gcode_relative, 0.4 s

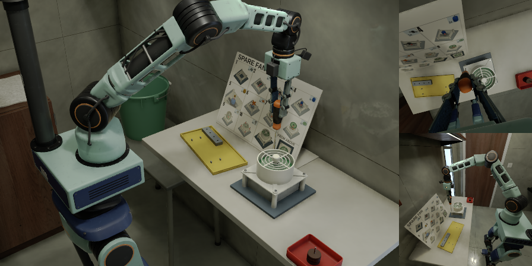R 569 -155 259, 2 -1 -100, -1 -100 1, 28. Base. Camera -381 -992 955, 51 67 -54, 80 -61 0

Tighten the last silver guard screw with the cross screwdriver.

G91 G1 X0.1 Y0.0 Z-5.8 A0.0 B0.0 C-1.0 S1.5
